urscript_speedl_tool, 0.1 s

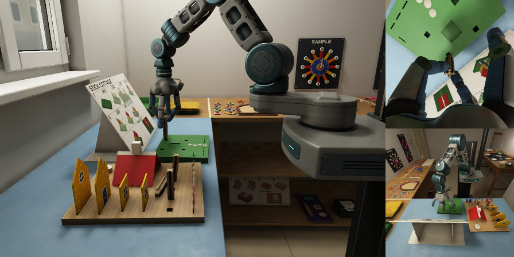R -113 268 1039, -3 100 0, -100 -3 6, 9, tips 0 -15 156, 98 0 156, 0 13 157, -97 0 156. Base. Camera 382, 0 29 96, 100 1 0

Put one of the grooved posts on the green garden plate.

speedl(in_tool([-0.001, -0.008, 0.011, 0.06, 0.00, 0.00]), a=5)
rq_move(255)
set_thumb([0.000, 0.000, 0.000])
set_index([0.000, 0.000, 0.000])
set_middle([0.000, 0.000, 0.000])
set_ring([0.000, 0.000, 0.000])
set_base([0.000, 0.000, 0.00])
